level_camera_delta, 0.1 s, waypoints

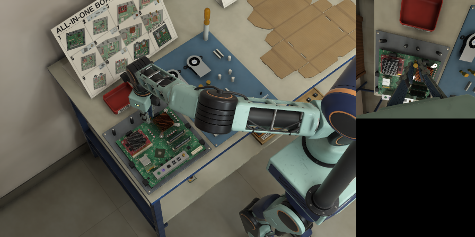R -128 1450 775, 1 100 0, 42 0 91, 15. Base. Camera 1521, -2 88 47, 100 2 0

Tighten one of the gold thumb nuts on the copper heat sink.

R499498502501502500485 B500500500
